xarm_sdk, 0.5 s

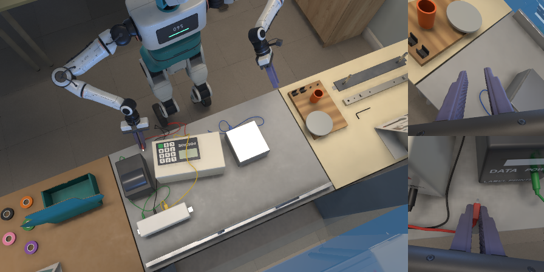R 427 -385 41, 42 -13 -90, -30 -95 -1, 11. L 512 332 214, 68 14 -72, 62 -63 46, 30. Base. Camera 993 -302 1458, -31 15 -94, 47 88 -1
right.set_servo_cartesian([426.7, -385.4, 41.2, -179.6, -25.7, -17.9])
right.set_gripper_position(72)
left.set_servo_cartesian([512.0, 331.9, 214.5, 147.3, -31.0, 62.7])
left.set_gripper_position(198)
base.move(0.0, 0.0, 0.0)

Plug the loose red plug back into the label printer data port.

right.set_servo_cartesian([418.9, -416.7, 22.2, -180.1, -28.9, -11.2])
right.set_gripper_position(0)
left.set_servo_cartesian([512.0, 332.0, 214.4, 147.4, -31.0, 62.8])
base.move(0.2, 0.0, 0.0)
